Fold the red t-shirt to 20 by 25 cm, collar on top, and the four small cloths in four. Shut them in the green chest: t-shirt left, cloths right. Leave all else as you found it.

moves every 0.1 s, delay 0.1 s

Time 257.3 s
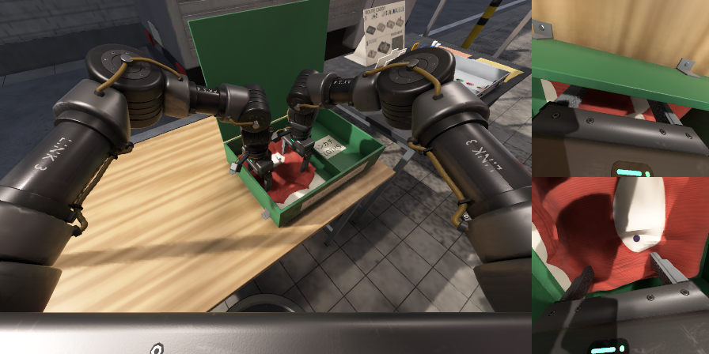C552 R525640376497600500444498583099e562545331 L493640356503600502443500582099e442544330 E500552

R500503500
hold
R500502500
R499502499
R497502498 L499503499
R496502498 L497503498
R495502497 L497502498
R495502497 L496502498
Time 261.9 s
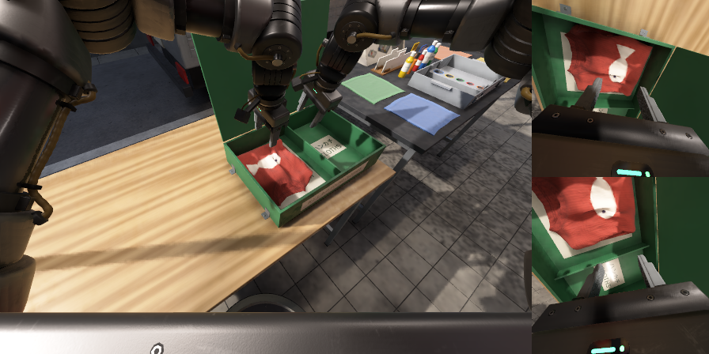C552 R531596383482595525446469578060e586518322 L499596361494598521444480580062e451509319 E500552

hold
L500500499
hold
hold
hold
B499500503
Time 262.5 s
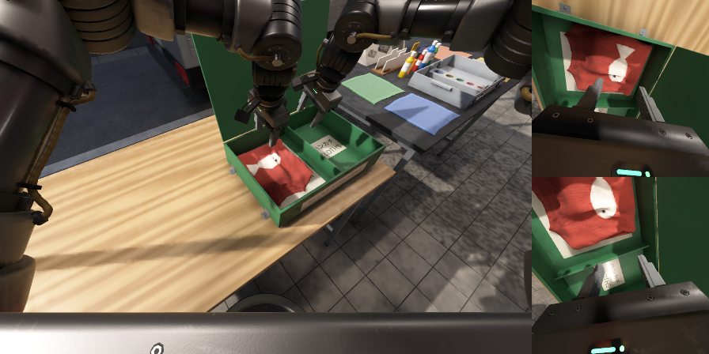C552 R531596383482595525446469579060e586518322 L499596361494598521444479580059e451509319 E500552

B495500513
B489500527
L498499499 B483499543
R496498498 L496499498 B479499555
B476499564
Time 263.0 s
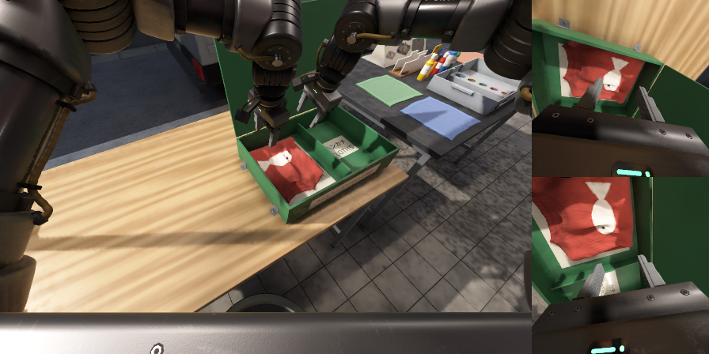C552 R531596383482595525446469579060e588518321 L498596361494598521444479580059e452509320 E500552

B473498571
R501500500 B470498577
L500499498 B470498576
B470498574
L500499499 B473498570
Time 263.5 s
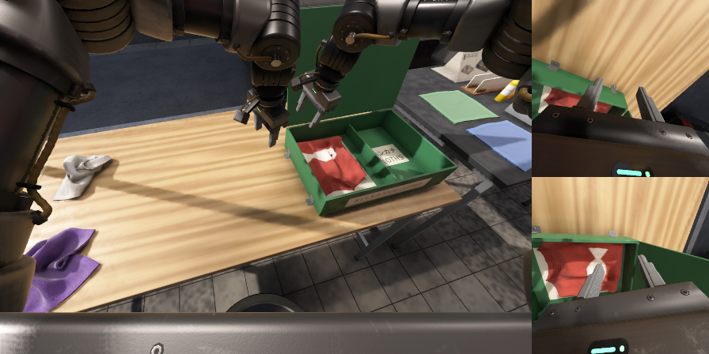C552 R530596383482595525446470579060e588518321 L498596361494598521444479580059e453509321 E500552

B476498563
B480499551
B485499537
R503500500 L503500500 B490499524
R503500500 B496500511
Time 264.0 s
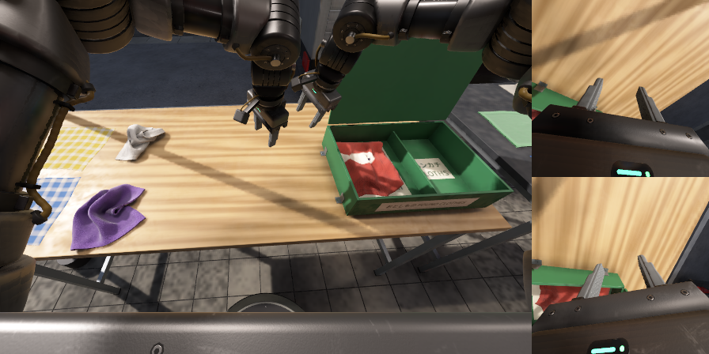C552 R530596383482595525446470579060e587518322 L498596361495598521444479580059e451509320 E500552

L502501501
R502501501 L502501502
hold
hold
hold
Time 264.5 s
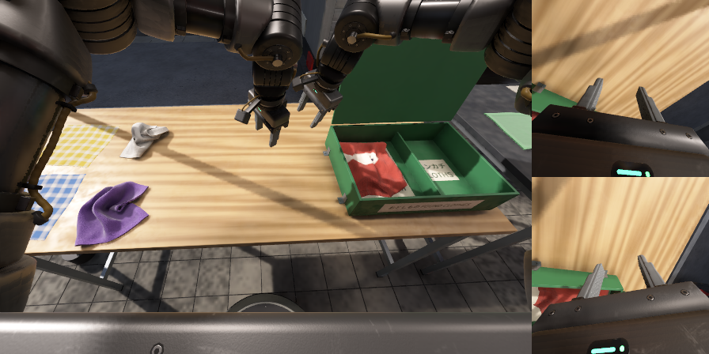C552 R531596383482595525446470579060e586518322 L499596361494598521444479580059e451509318 E500552

hold
hold
hold
R501500498 L494500497500503500500
R502499495500500499500 L487500494499506501500
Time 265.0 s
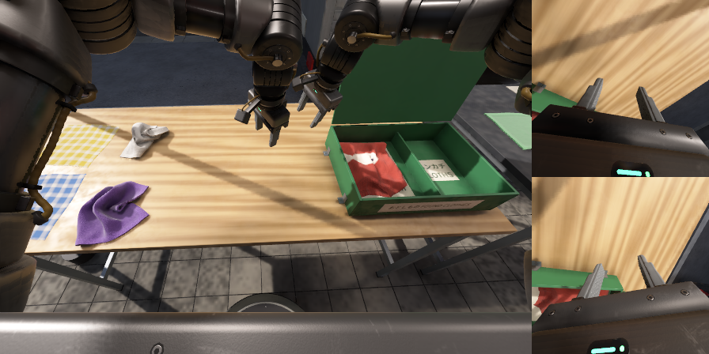C552 R531596383482595525446469579060e586518322 L499596361494598521444479580059e451509318 E500552

R503499493500499498500 L479500491499510501500
R503500491500499498500 L474501489499513502500
R505501490500499498500 L470502488499515502500
R505500489500499498500 L468503487498516502500
R506500488500498497500 L467504487498516502500
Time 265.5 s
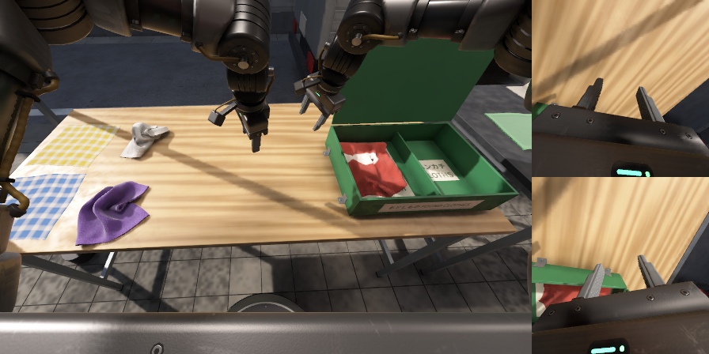C552 R533596379485596525444471578060e588517321 L487597356496598521462479590059e439507319 E500552

R505500488500498497497 L468504486498516502497e468494495
R505501489 L468505486498517503497
R505501489500499498500 L469505486498517503500
R506501488500499497500 L470506487498516502500
R506501488500499497500 L469506488499516502500
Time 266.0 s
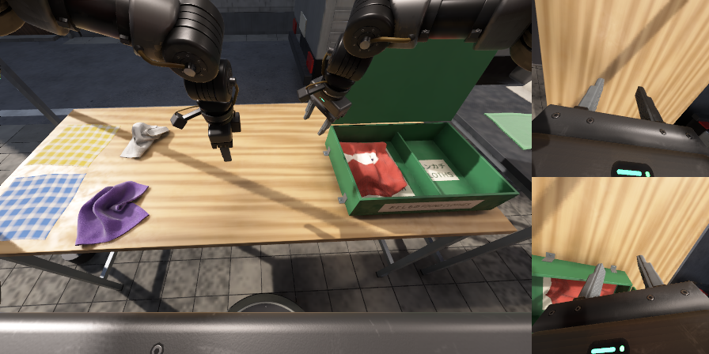C552 R536596373488596525441473576057e591516320 L471599349498598518491481598056e422505317 E500552

R505501489500499497500 L469507488499516502500
R505501489499498498500 L470507487498516503500
R505501488499498498500 L471507487498516503500e475500492
R506502488500499498500 L472507488498516503500e475500491
R506501488500499497500 L472508488498517502500e474502491
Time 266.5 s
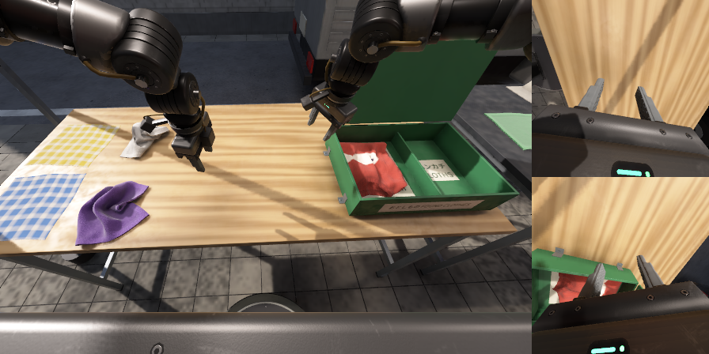C552 R538597367492597524438476575057e593514318 L455603342499599516520484597056e406506313 E500552

R506501489500499497497 L472508488498517502500
R505501489500499498500 L472508488498516502500
R505503488500498498500 L472508488498516502497
R506502489499498499500 L473508488498516502500
R506502489 L472509488497516503500
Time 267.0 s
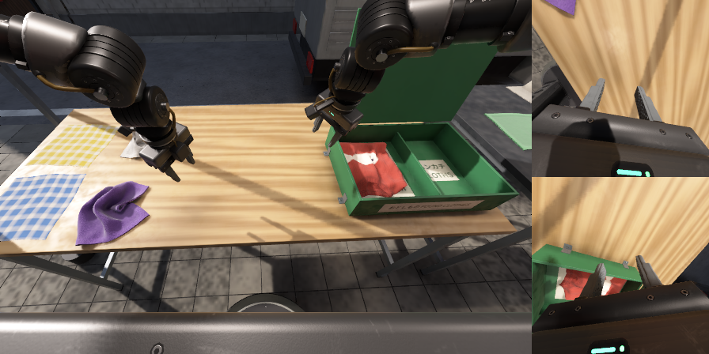C552 R541598361495597524435479573054e596513317 L441607336500599513548488587053e393508308 E500552

R505502490498499500500 L471510487497516503500e473515490
R505503490498498500500 L470510486496516502500e470523490
R505503491 L470510486496516502500e470520488
R505503491499498500500 L471511487497516502497
R506504490499498501500 L472512487497516503500
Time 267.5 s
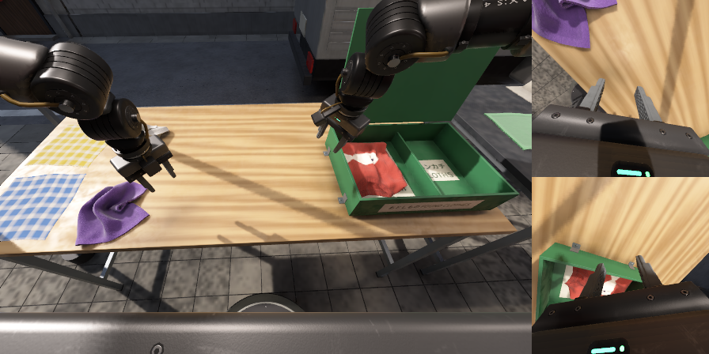C552 R544599356495597522434480572054e600514315 L427612330499600508571495570053e378516302 E500552

R506504489499498501497 L473513487497516503500
R506504489498498500500e507499496 L474515488496516503500
R505505489498498500500e506498496 L475517489496516502500
R505505488e508500496 L478518491497516502500
R506505487499499500500 L480519492497516502500
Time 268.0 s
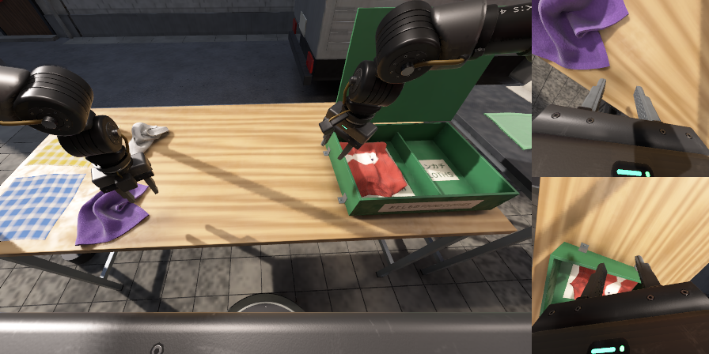C552 R547602351493598519431482570051e604514314 L413620324496600502588502548050e369522297 E500552

R507506485499498500500 L484520494497516503497
R507507484498498501500 L487523496497515503500e493522502
R506507482499498501497 L491526499498512501500
R505507481499497501500 L493529500499508500500
R503506483500497500500 L496526500500505500500e498521504
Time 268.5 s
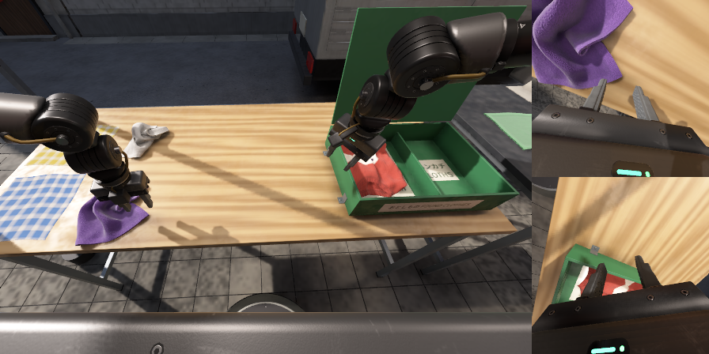C552 R550605343492598517429482568051e609516311 L406631321494600499597507524047e365531296 E500552

R503505487500498500500 L498520499500503500500e497522502
R502503493 L500511500e498515501
L500504500
hold
R500500499
hold
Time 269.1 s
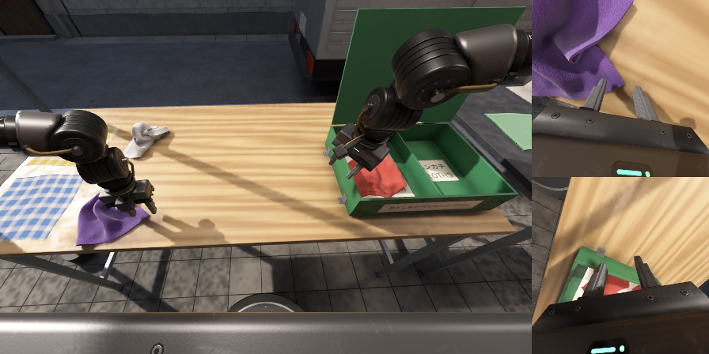C552 R551607338491598517427482566048e612517310 L405639321493600499598507521047e364540297 E500552

R500500500 L500501500
L499504500
L499506500
L499507500
L499507500
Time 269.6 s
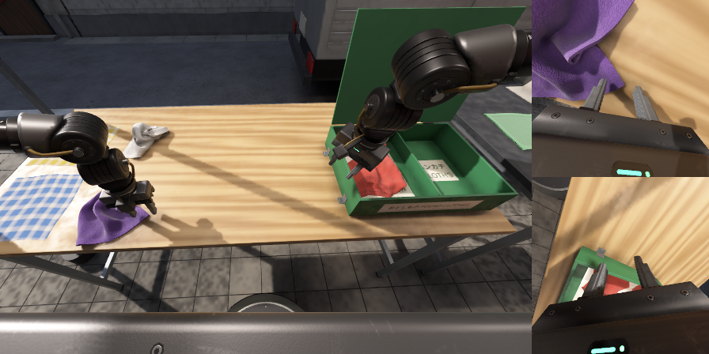C552 R551607338491598517427482566048e612517310 L405640321493600499598507521047e364541297 E500552

L498506500
L499505500
L499504499
L500503499
L500502500
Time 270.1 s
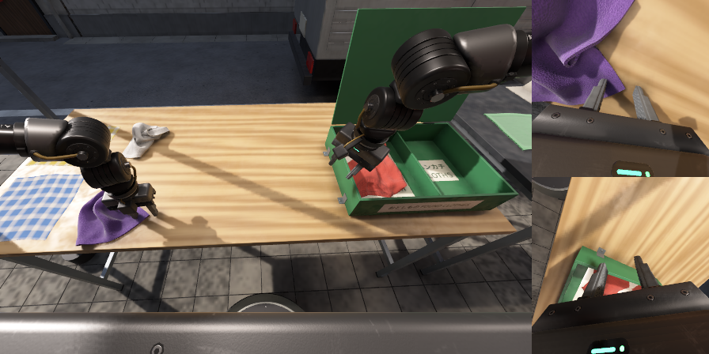C552 R551607338491598517427482566048e612517310 L404643321493600499598507521047e364543298 E500552

L500502500
L500502500
L498503500500500500488
L496502499
L494502499500500500476
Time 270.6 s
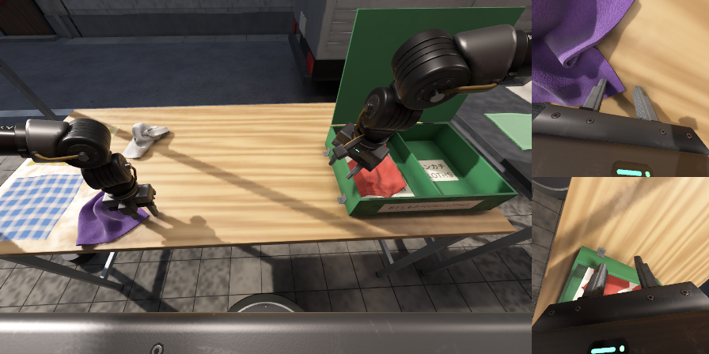C552 R551607338491598517427482566048e612517311 L404644322494600499598507521043e363543298 E500552

L494502499
L494502499500500500490
L493502498500500500490
L494502499500500500493
L493502498500500500493
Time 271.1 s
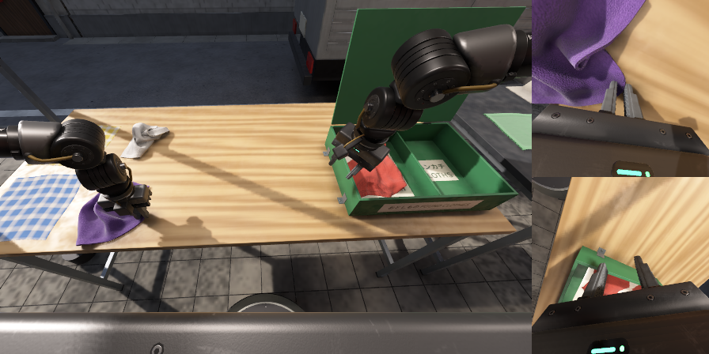C552 R551607338491598517427482566048e612517311 L401644321493600499598507521008e361543296 E500552

L495502499
hold
hold
hold
L500493500500499499500
L500485500
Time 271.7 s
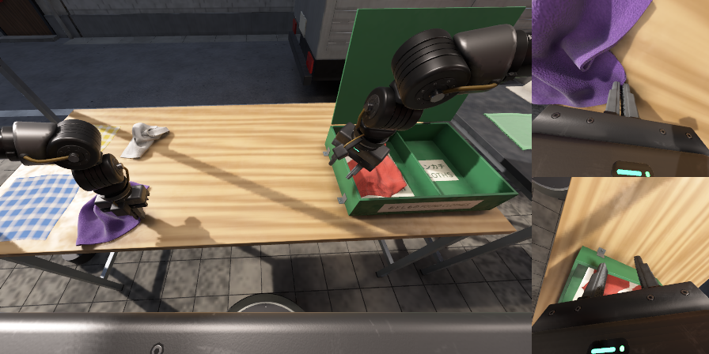C552 R551607338491598517427482566048e612517311 L400644321493600499598507520005e360543294 E500552

L501475501500498497500
L504468502500497496500
L507463504501496496500
L508462505502495496500
L510461507503495496500e499479491
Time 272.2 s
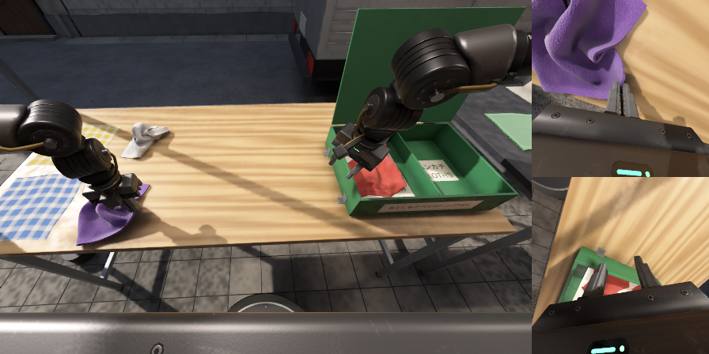C552 R551607338491598517427482566048e612517311 L401631321498600500597502525004e358537289 E500552

L513461509504494497500
L516461512504494497500
L519462514504493497500
L521464516504493496500e510477503
L522464517504493496500e513472503
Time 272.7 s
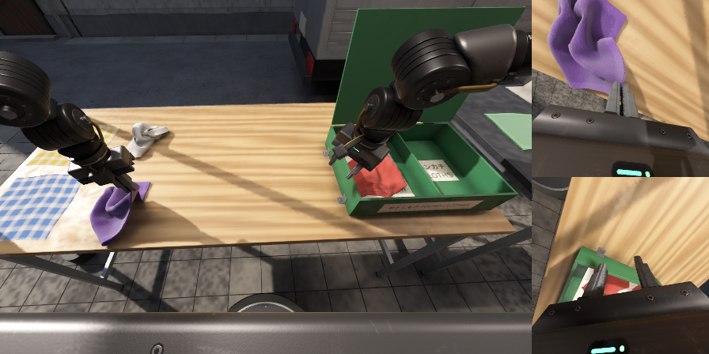C552 R551607338491598517427482566048e612517311 L408611327504600507594494535004e359527287 E500552

L524465518505494497500e515471504
L525466519505493497500e516476506
L527467520504493497500e517480509
L527470520504493496500e517482509
L527472520505494496500
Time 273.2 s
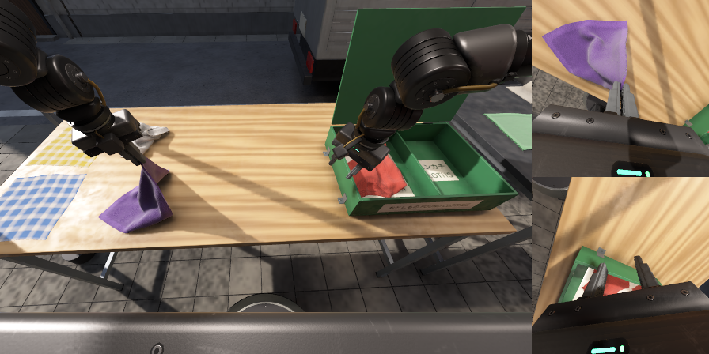C552 R551607338491598517427482566048e612517311 L420593336508598515588485545004e366514290 E500552

L527474520505494496500
L527476519504494497500
L528478518503495497500
L529479518502496496500
L529480518502497496500
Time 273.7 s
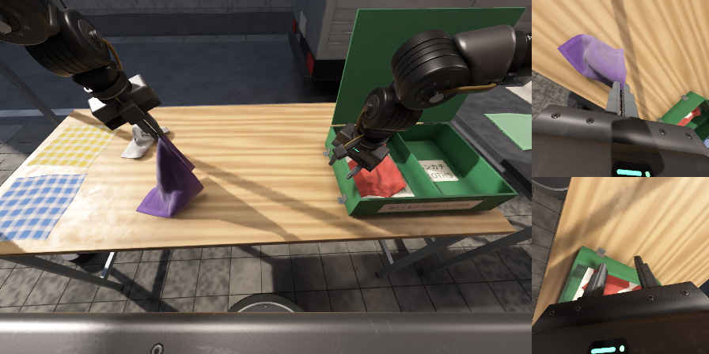C552 R551607338491598517427482566048e612517311 L434581346512597523582477553004e376507295 E500552

L529480519502497496500
L530480519502497496500
L532481519501497496500e527488510
L533482519501497497500
L533481519502496497500
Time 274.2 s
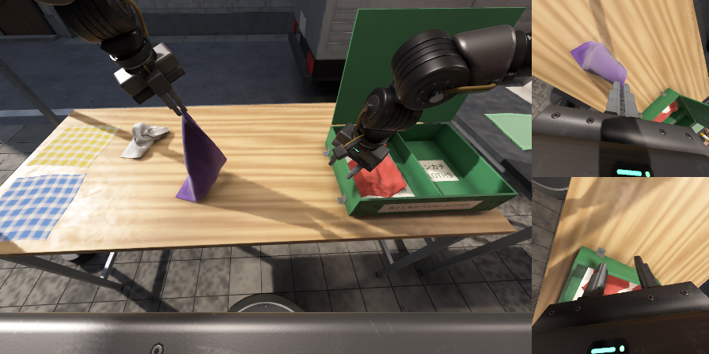C552 R551607338491598517427482566048e612517311 L450570356517595526577470556004e388502301 E500552

L534482519502496496500
L534484520502497496500
L535485521502497496500
L537485521502497496500
L538486521502496496500
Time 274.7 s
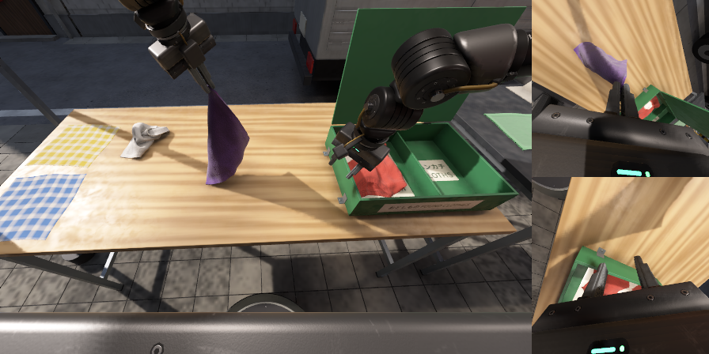C552 R551607338491598517427482566048e612517310 L467562366521593530572464560004e403498307 E500552

L538487521502496496500
L538488521502497496500
L539490521502497496500
L539491521502497497500e542499506
L538493519502497497500e541500504
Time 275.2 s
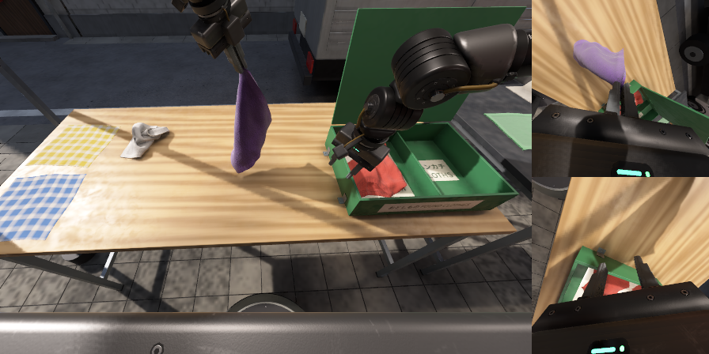C552 R551607338491598517427482566048e612517310 L486555377526591534565458563004e422497312 E500552

L533494517502497497500
L525497513501498497500
L517498510501498498500
L508499505
hold
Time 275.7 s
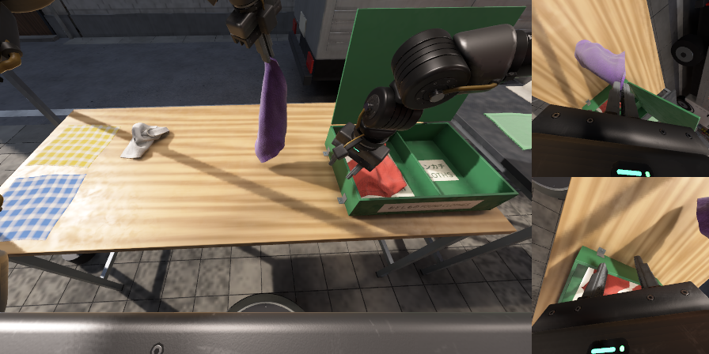C552 R551607338491598517427482566048e612517310 L501553385528589536561454565004e439499314 E500552

hold
hold
hold
hold
hold
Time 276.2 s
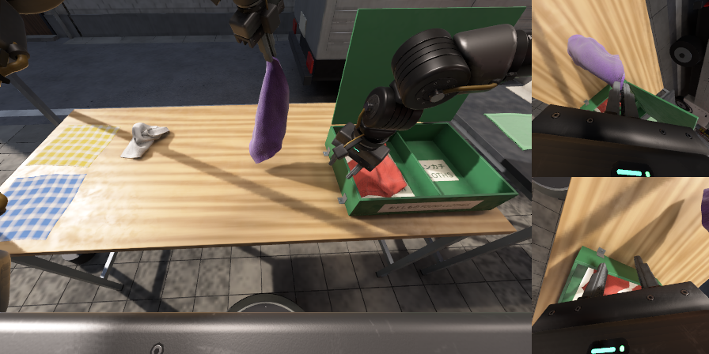C552 R551607338491598517427482566048e612517310 L502553385528589537560454565004e440499314 E500552

hold
hold
hold
hold
hold
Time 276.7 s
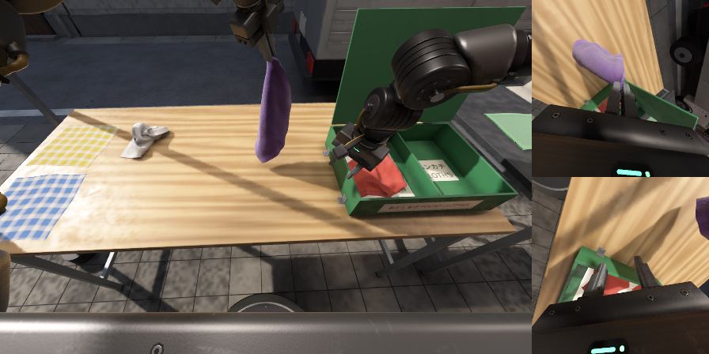C552 R551607338491598517427482566048e612517310 L502553385528589537560454565004e440499314 E500552

hold
hold
hold
hold
hold
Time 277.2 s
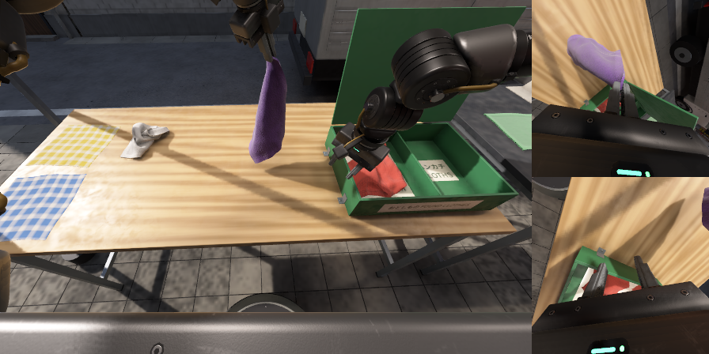C552 R551607338491598517427482566048e612517310 L502553385528589537560454565004e440499314 E500552

hold
hold
hold
hold
hold
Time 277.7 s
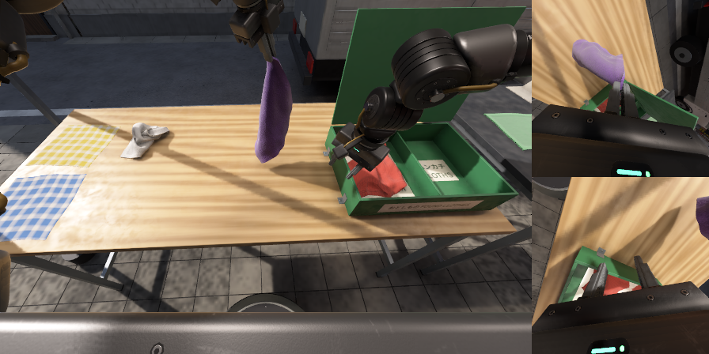C552 R551607338491598517427482566048e612517310 L502553385528589537560454565004e440499314 E500552

hold
hold
hold
hold
hold
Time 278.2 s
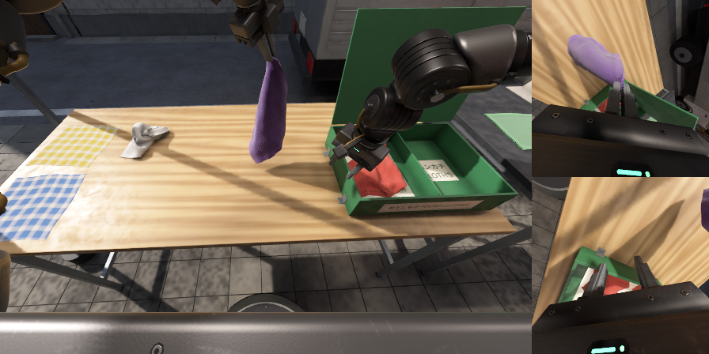C552 R551607338491598517427482566048e612517310 L502553385528589537560454565004e440499314 E500552

hold
hold
hold
hold
hold
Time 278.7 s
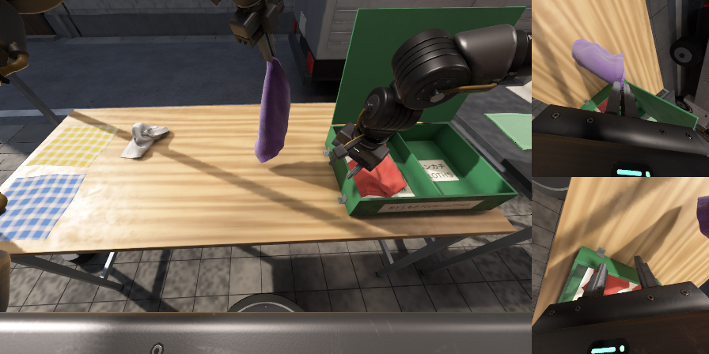C552 R551607338491598517427482566048e612517310 L502553385528589537560454565004e440499314 E500552

hold
hold
hold
hold
hold
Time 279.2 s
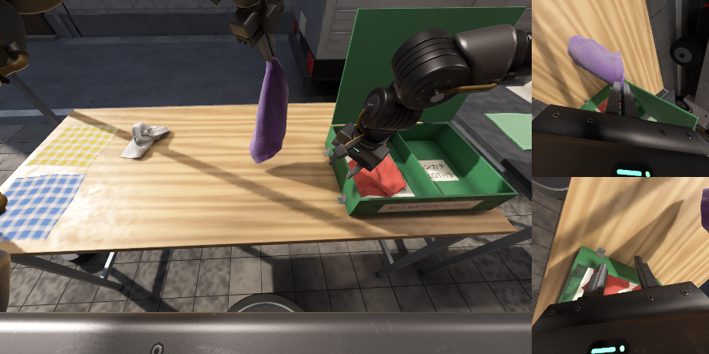C552 R551607338491598517427482566048e612517310 L502553385528589537560454565004e440499314 E500552

hold
hold
L499506498
L498513496499500500500
L495522493498501501500
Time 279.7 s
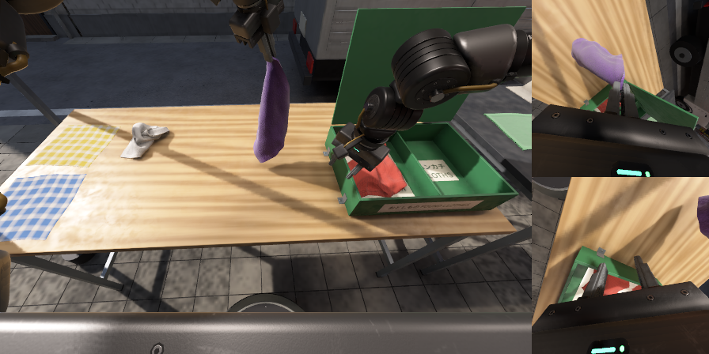C552 R551607338491598517427482566048e612517310 L502554385528589537560454565004e439499314 E500552

L493526490497501501500
L491529487496500502500
L490530485496500502500
L488530484496500503500
L486528483496500503500
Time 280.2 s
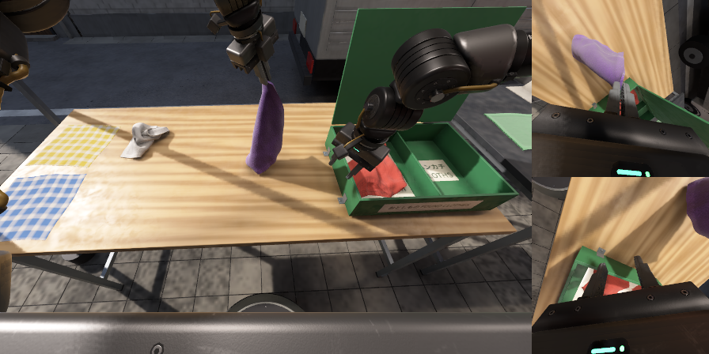C552 R551607338491598517427482566048e612517310 L499567379526591532562459567004e433504317 E500552

L484528481496500503500
L483526479497500503500e481506502
L482526478497500503500e481506501
L481526478496500503500e481507501
L480526478496500503500
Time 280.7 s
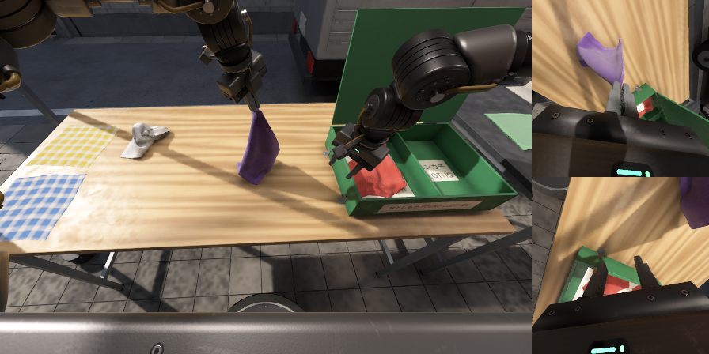C552 R551607338491598517427482566048e612517310 L491581370521594527564466569004e424508319 E500552

L480525479496500503500
L481525478496500503500
L481525478496500503495
L482525478496500503500
L482526479496500503500
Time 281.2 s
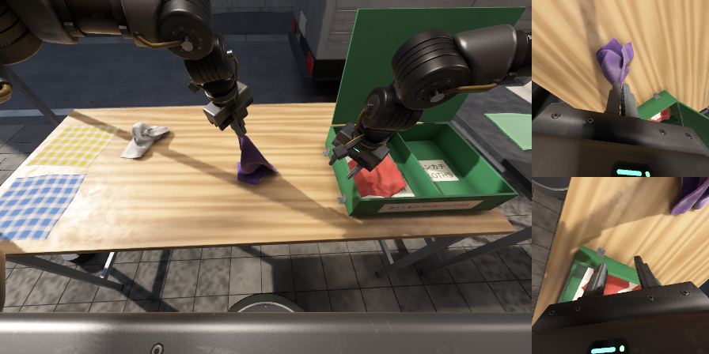C552 R551607338491598517427482566048e612517310 L481594359516596521565474571004e415514320 E500552

L482526479495500504500
L481526479495500504500
L482526479495501504500
L481526479495500504500e493509501
L482525478495500504500
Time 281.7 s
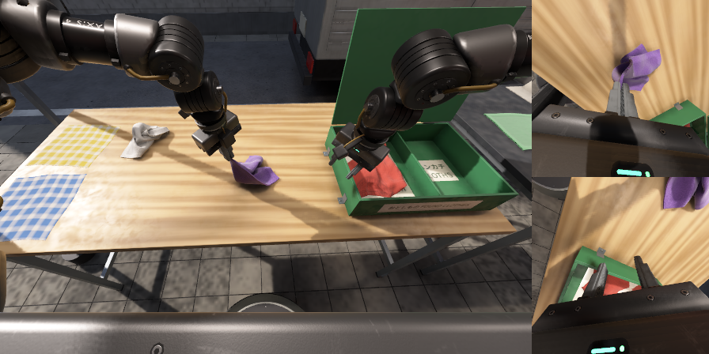C552 R551607338491598517427482566048e612517310 L472607348511599513566483573003e409520321 E500552

L482524479495500504500
L481524478495500504500
L480524478495500504500
L480524478495500504500
L481523478495500505500
